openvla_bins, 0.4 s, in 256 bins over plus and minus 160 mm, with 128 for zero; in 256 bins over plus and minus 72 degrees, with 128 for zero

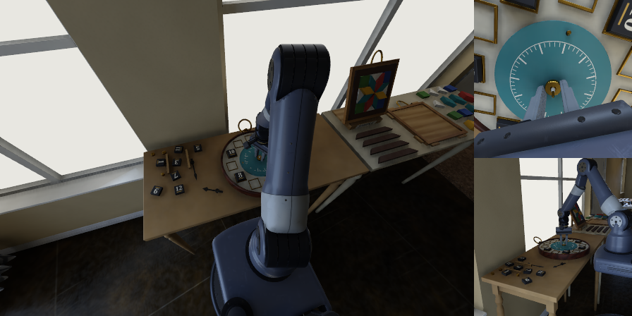R 110 -7 845, 0 58 81, -75 -54 39, 27. Base. Camera 734, 0 -58 -81

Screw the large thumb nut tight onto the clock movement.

128 129 128 127 181 202 0 128 128 128
